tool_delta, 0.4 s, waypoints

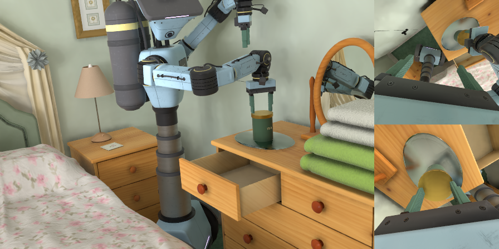R 269 438 1696, -1 100 0, -99 -1 -16, 64. L 242 181 1869, 0 100 0, -22 0 -98, 110. Camera 720, -2 27 96, 100 9 0

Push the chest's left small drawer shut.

R531555490506491518500 L499500499
